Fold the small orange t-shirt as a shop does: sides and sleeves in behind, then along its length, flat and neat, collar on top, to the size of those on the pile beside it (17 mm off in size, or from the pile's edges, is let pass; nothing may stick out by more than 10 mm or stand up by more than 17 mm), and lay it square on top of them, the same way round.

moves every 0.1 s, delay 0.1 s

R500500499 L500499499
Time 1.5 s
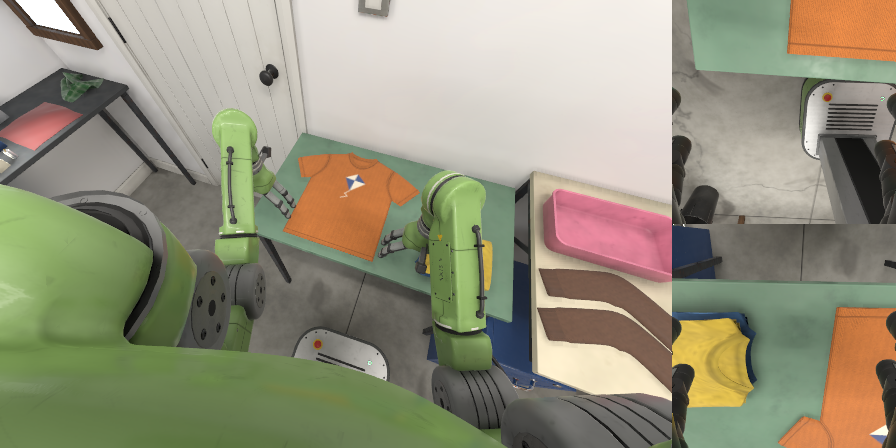C561 R546645311500600500405500531126t518426647i518574647m482574647r482426647e548610239 L448645352500600500595500469126t518574647i518426647m482426647r482574647e453608279

B503501504
B511505513
R500499500 B522510525
B532515537
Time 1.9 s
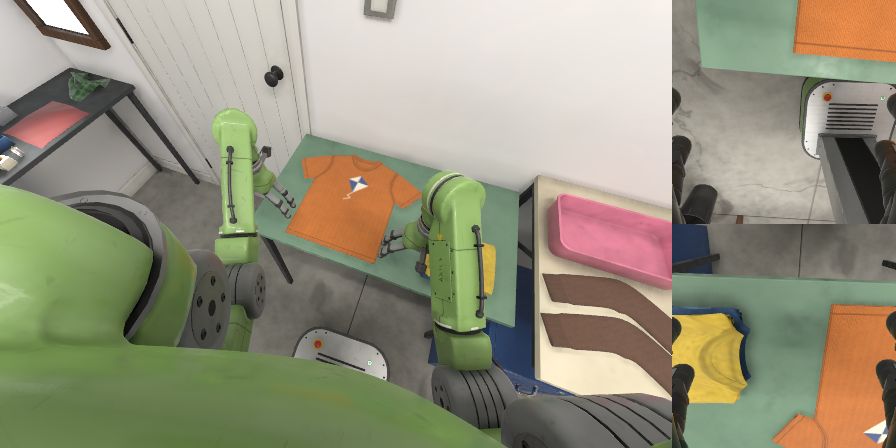C560 R545645312500600501405500531126t518426647i518574647m482574647r482426647e548610242 L448644353500600501595501469126t518574647i518426647m482426647r482574647e453608282

B541520547
B547523554
B551525559
B552526562
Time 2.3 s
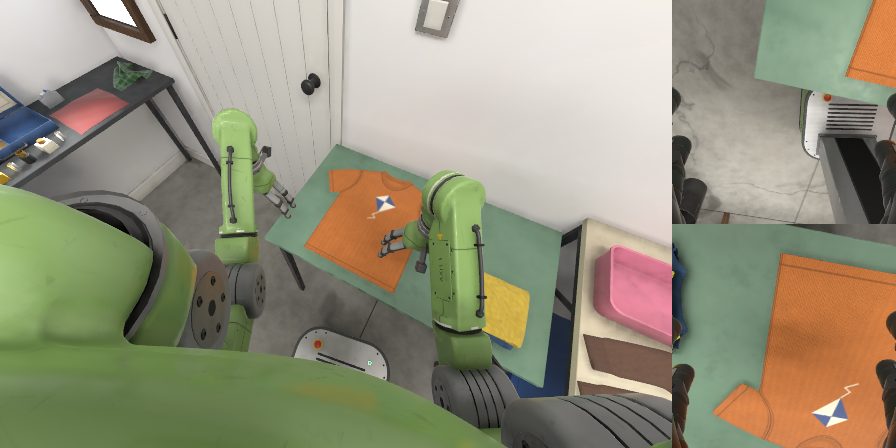C561 R545645311500600500405500531126t518426647i518574647m482574647r482426647e548610239 L448645352500600500595500469126t518574647i518426647m482426647r482574647e453607279

B551526561
B548524557
B543521550
B535517541
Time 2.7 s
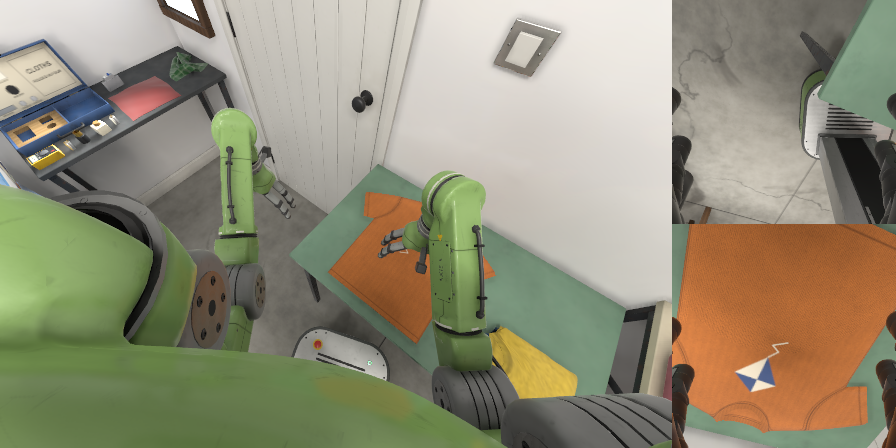C561 R546645310500600500405500531126t518426647i518574647m482574647r482426647e548610238 L448645351500600500595500469126t518574647i518426647m482426647r482574647e453607278

B526513531
B516507519
hold
hold
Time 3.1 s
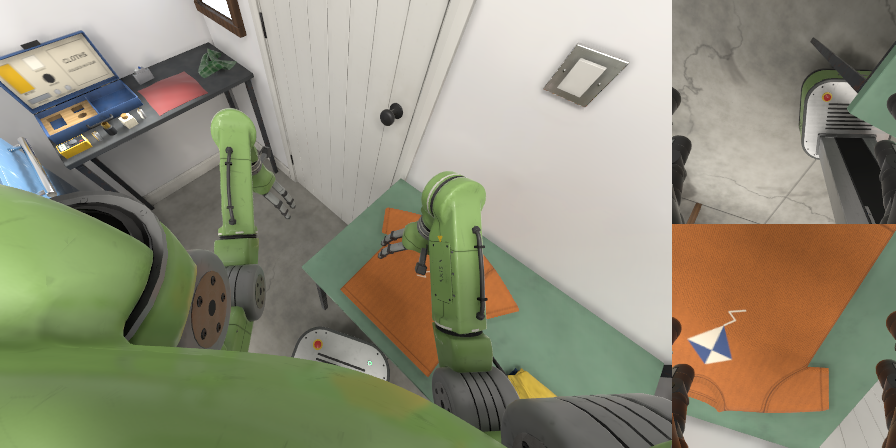C561 R546645310500600500405500531126t518426647i518574647m482574647r482426647e549610236 L448645350500600500595500469126t518574647i518426647m482426647r482574647e454607276

hold
hold
hold
hold
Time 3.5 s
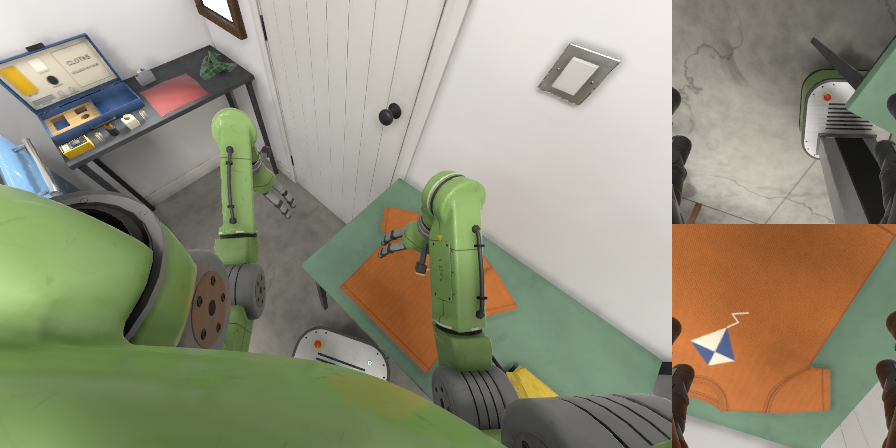C561 R546645312500600500405500531126t518426647i518574647m482574647r482426647e548610240 L448645352500600500595500469126t518574647i518426647m482426647r482574647e453608280

hold
hold
hold
hold
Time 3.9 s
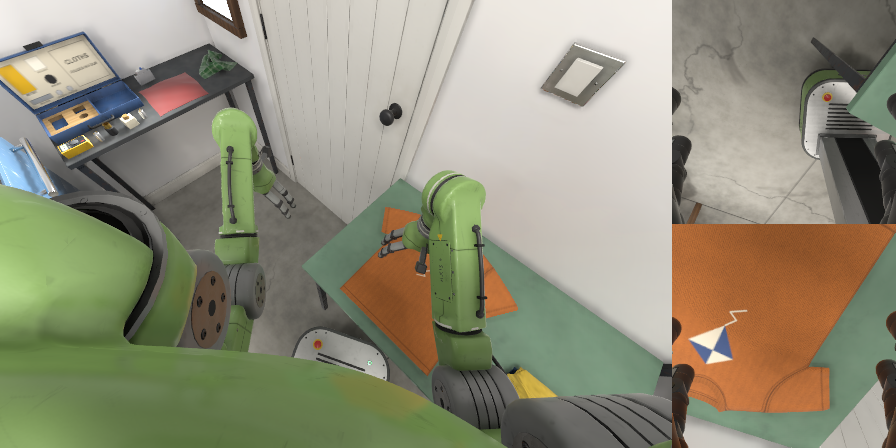C561 R546645311500600500405500531126t518426647i518574647m482574647r482426647e548610239 L448645352500600500595500469126t518574647i518426647m482426647r482574647e453607279

R501501505500501500500t500504500i500496500m500496500r500504500 L506503499500501500500t500496500i500504500m500504500r500496500
R502502513500502500500t500509500i500491500m500491500r500509500 L511509499500502500500t500490500i500510500m500510500r500490500
R503503518500503500500t500512500i500489500m500489500r500511500 L515512499500502500500t500488500i500512500m500512500r500488500
R503503519500504500500t500510500i500489500m500489500r500511500 L517513498500503500500t500490500i500511500m500511500r500489500
